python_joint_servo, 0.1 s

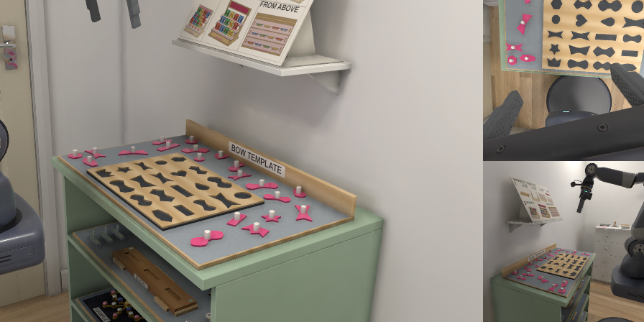R joints -12 -2 78 2 89 -8, 401 80 407, 24 9 -97, 34 -94 -1, 110. Torso joints 452. Base. Camera -185 -1150 568, 58 74 -34, 80 -60 5
arm.servo_j([-0.202, -0.030, 1.355, 0.043, 1.555, -0.140])
arm.gripper.move(0.110)
torso.move(0.452)
base.move(0.000, 0.000, 0.000)

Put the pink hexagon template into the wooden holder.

arm.servo_j([-0.200, -0.030, 1.350, 0.044, 1.560, -0.141])
torso.move(0.426)
